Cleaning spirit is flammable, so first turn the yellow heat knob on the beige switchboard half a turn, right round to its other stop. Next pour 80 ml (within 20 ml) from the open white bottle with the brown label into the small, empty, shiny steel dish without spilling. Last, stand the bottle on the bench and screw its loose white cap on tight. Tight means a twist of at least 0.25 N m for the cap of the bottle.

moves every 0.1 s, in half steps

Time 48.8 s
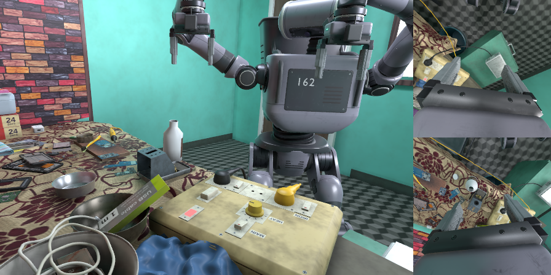C516 R490501447501600500600499492094e478470514 L586506424500600500600500492094e653465448

hold
hold
R494502500499506499500
R487504499496512496500
R477506498493520493500
R469508498491530492500
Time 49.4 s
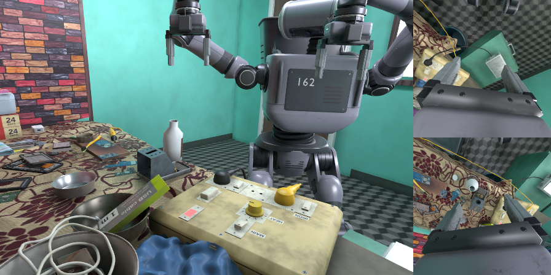C516 R486502447504600496598495481094e477473515 L586506424500600500600500492094e653465448

R462512497488538489500
R455518496487546488500e482534522
R449524494487552482500e481542523
R447532489486558479500e478552521
R447540487488562475500e477562517
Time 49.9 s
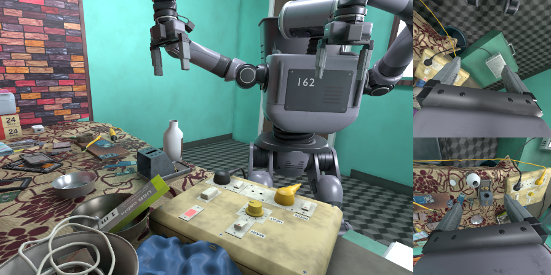C516 R474509445514597481577477441094e472483521 L586506424500600500600500492094e653465448

R448548479489564471500e478568509
R454556471490566466500
R463564460494568462500
R474568449498568460500e486580479
R487572434500566459500e490580466
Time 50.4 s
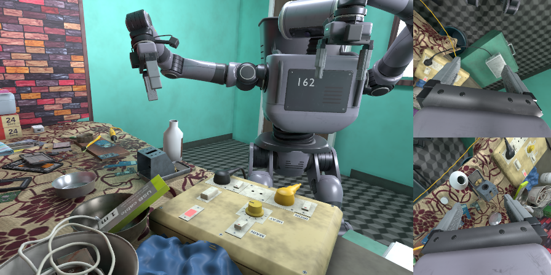C516 R464525435528589463519457412094e467503520 L586506424500600500600500492094e653465448

R502572421502564456500e497580453 Le499500499
R522566409505560456500e502576439
R544558391508556456500e508564420
R562550380511552459500e516552412
R578534377513548463500e524540406
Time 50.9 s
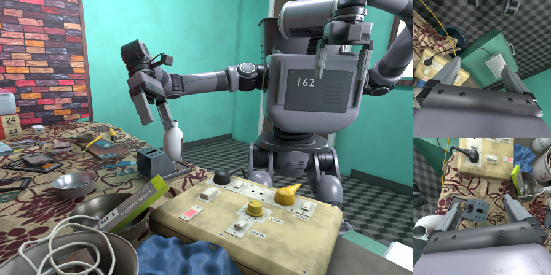C516 R475540408538579453459469414094e468522502 L586506424500600500600500492094e653465448

R597520374513544468500e530522403
R608508377513538474500e538510399
R617498385515532481500e547496396
R625496397517526491500e554480397
R618498416517520505500e558468404
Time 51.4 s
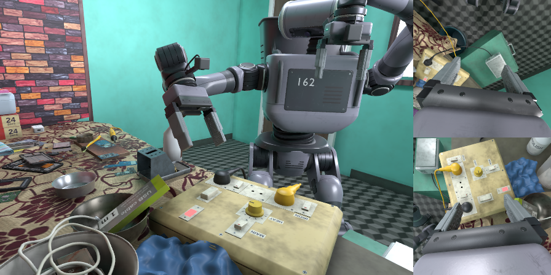C516 R505541378537580453432489428094e479523475 L586506424501600500600499492094e653465448

R605504436518514519500e560460417
R585510456518508528500e562454424
R564510469517506535500e561454437
R544506478516506542500e560452447 Le500500500
R528498485513506545500e559448457
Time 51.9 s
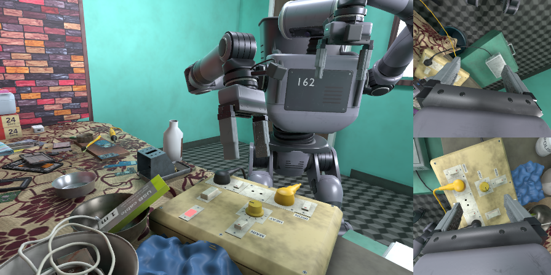C516 R523543368507593464431479430094e496511456 L586506424501600500600499492094e653465448

R515488489509506544500e554452465
R508480491505506542500e550458472
R502472491502506540500e546458480
R497466492500508535500
R494466495498508531500
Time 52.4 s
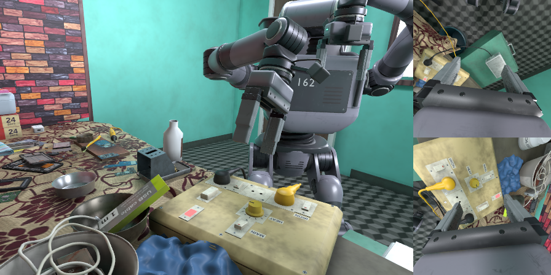C516 R524536366472590468438457434094e509500449 L586506424500600500600500492094e653465448

R496468496497508527500
R496472496497506521500
R497478497498504517500e520478496
R497484497499502510500
R499492499499502504500
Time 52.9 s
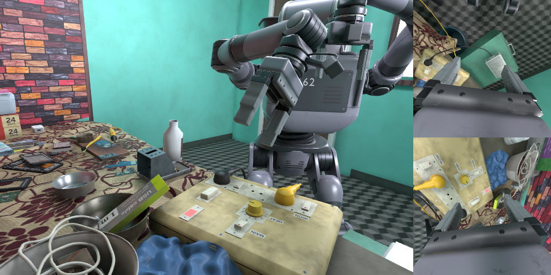C516 R523530365457584467443446438094e515494448 L586506424500600500600500492094e653465448

hold
hold
hold
R501504499497508497460
R500510497491518492460
R500518492482534487460
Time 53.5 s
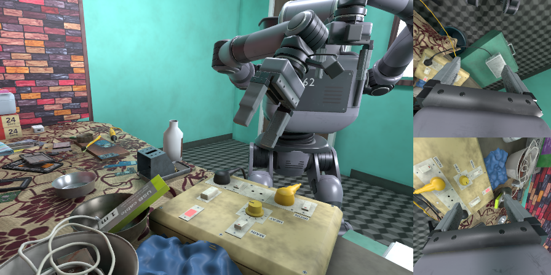C516 R523531365456584467438446443094e515495447 L586506424500600500600500492094e653465448

R497526489474550481500
R501534487468562476474
R501538484463570472500
R501538484462574473500
R501538484462572473500
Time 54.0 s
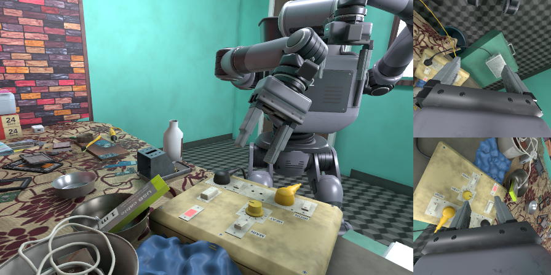C516 R523540361456584468411454502047e518501445 L586506424500600500600500492094e653465448

R499538483461572472500
R499538483462572470500
R501536484463572472500
R499536486466566474500
R500536489472554480500
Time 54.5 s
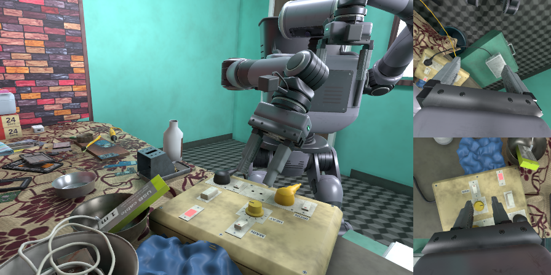C516 R523549357457584467426488566042e522507443 L586506424500600500600500492094e653465448

R500538492480540487500
R501538496488522492500
R501540499
R499536499
R499530501500500500460
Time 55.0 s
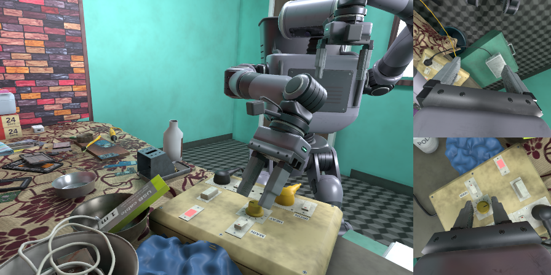C516 R523560356457584468440500580042e524512443 L586506424500600500600500492094e653465448

R500516500499500501460
R500506500500500500460
hold
R500498500500500500460
hold
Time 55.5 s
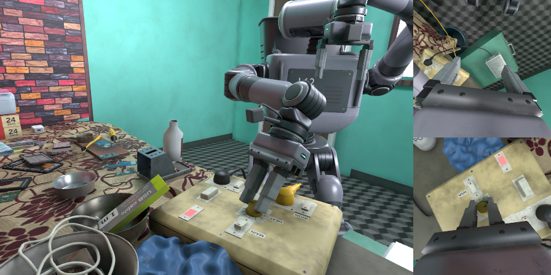C516 R523562356457584467440500580027e524514443 L586506424500600500600500492094e653465448

hold
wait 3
R499498501500488500500
R500498500500474500500
R500498500500454500500
R501498499500436500500
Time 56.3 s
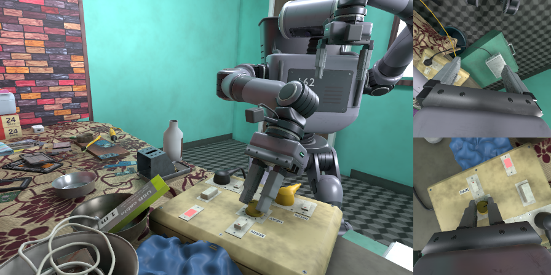C516 R523562356463584460427500568027e517514445 L586506424500600500600500492094e653465448

R501498499500424500500
R501498499500418500500
R503498500500416500500
R503498500500416500500
R503498500500416500500
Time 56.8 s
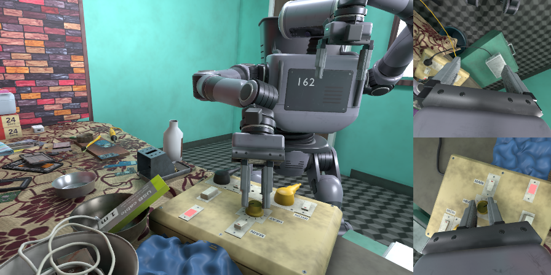C516 R525562355498584446400500503027e500516453 L586506424500600500600500492094e653465448

R503498503499418499500
R503498503499422499500
R502498504499426499500
R500498503500442500500
R500498503500462500513
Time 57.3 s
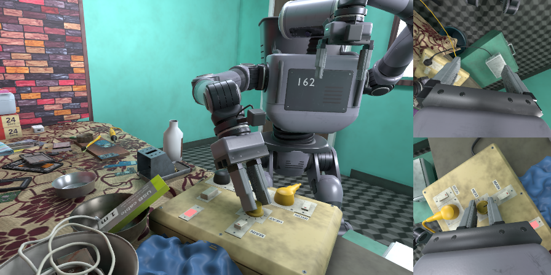C516 R526562356533584456419500441027e502519452 L586506424500600500600500492094e653465448

R499498501500482500500
hold
hold
R500500500500502500500
R500500500500514500500
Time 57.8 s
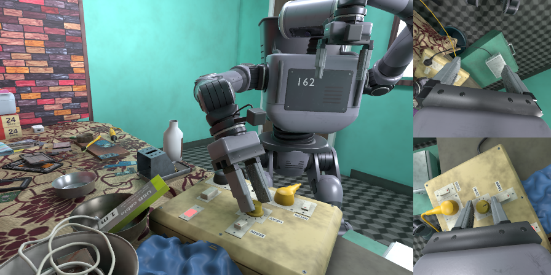C516 R526561356536584458424500435040e504518451 L586506424500600500600500492094e653465448

R499502499500530500500
R497502497501552501500
R496500499501572501500
R496498499500582500500
R496500499499586499500
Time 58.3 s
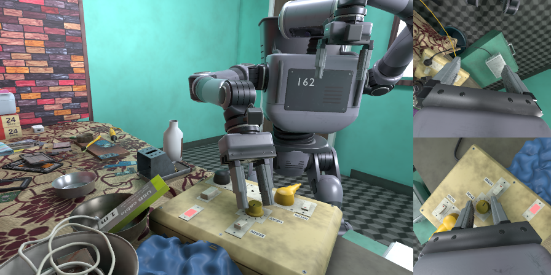C516 R525562356511584447402499479040e498517454 L586506424500600500600500492094e653465448

R496500499499590499500
R494500500500594500500
R494500500501596499500
R494500503500594497500
R496500504499578499500
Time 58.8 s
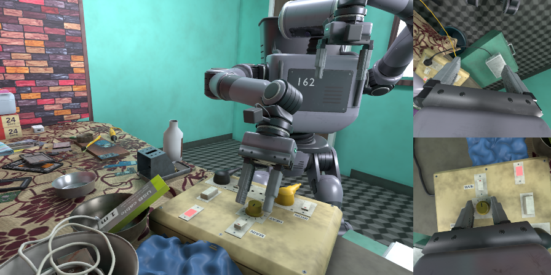C516 R523562356469584456418500558040e512514447 L586506424500600500600499492094e653465448

R499500504500556500460
R499500504501532501500
hold
R500500500500502500500
hold
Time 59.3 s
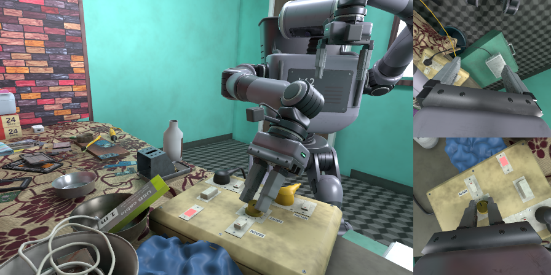C516 R523561356458584466437500578027e522513443 L586506424500600500600499492094e653465448

R499500499500496500500
R499500499500488500500
R500500497500472500500
R500500497500456500500
R501500496500442500500
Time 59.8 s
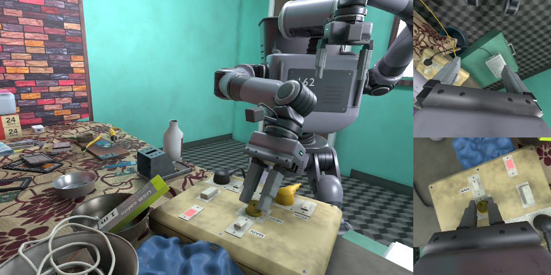C516 R523562356464584459424499565027e515513445 L586506424500600500600500492094e653465448

R501500496499432499500
R503500497499428499500
R503500497499428499500
R503500497497428500500
R501500499497428500500
